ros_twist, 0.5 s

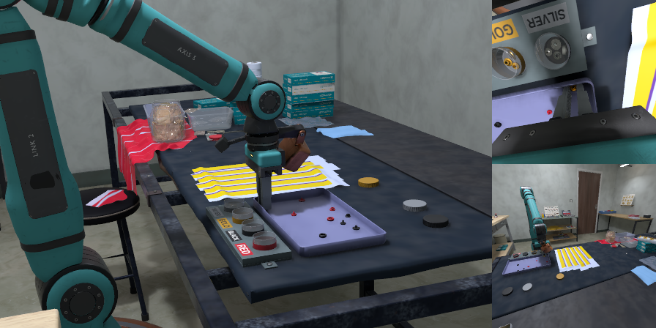R 472 21 19, -1 0 -100, 8 100 0, 12. Camera -7 -1170 464, 33 90 -27, 93 -36 -5

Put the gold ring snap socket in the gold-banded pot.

twist: {linear: {x: -0.023, y: -0.019, z: 0.095}, angular: {x: 0.00, y: 0.00, z: 0.00}}
gripper: {position: 0.000}
